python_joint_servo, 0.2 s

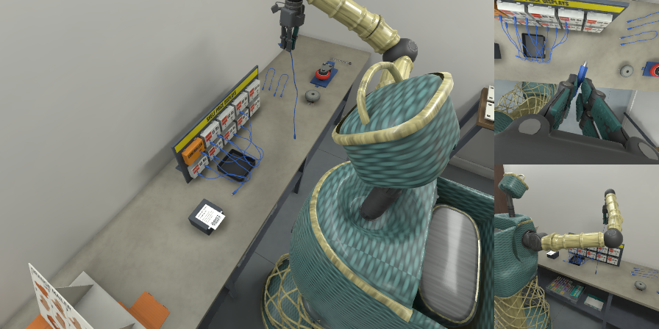R joints 170 79 42 103 -73 -115 36, 531 -608 1371, 5 -2 -100, -24 -97 0, 11. Torso joints 710. Base. Camera 147 337 1912, 33 -49 -81, -86 -51 -4
arm.servo_j([2.967, 1.384, 0.730, 1.798, -1.275, -2.011, 0.622])
arm.gripper.move(0.011)
torso.move(0.710)
base.move(0.000, 0.000, 0.000)

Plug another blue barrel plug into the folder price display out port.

arm.servo_j([2.967, 1.382, 0.731, 1.800, -1.273, -2.010, 0.624])
arm.gripper.move(0.000)
